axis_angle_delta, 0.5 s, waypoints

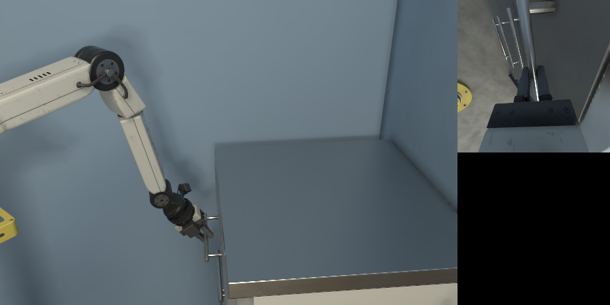R 624 -97 741, 50 -25 -83, 59 -59 55, 12. Camera -64 -793 1464, 67 59 -44, 65 -76 -2

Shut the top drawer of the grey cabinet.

position: 2.5 -2.6 0.0; rotation: -0.75 -0.66 -0.08 0.9; gripper: 0.0
